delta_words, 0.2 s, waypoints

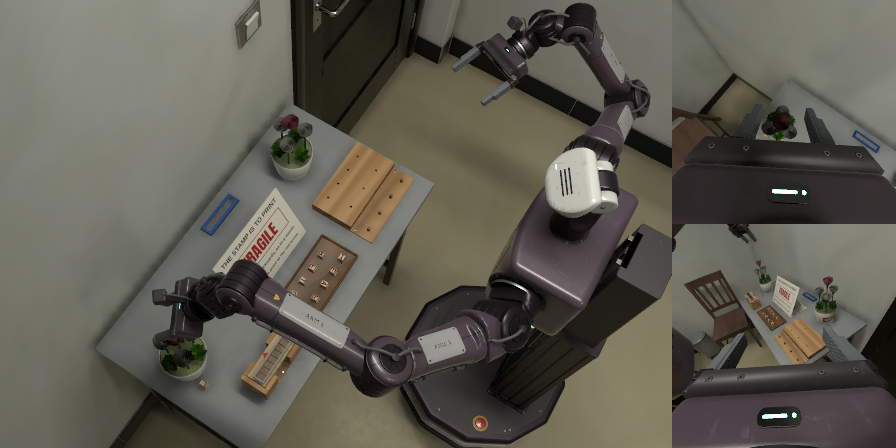R 368 1423 1014, -79 38 -48, -47 13 87, 110. L -294 1429 434, -62 78 2, 2 0 100, 60. Base. Camera 2565, 3 91 41, 100 -3 0

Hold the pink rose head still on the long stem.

done
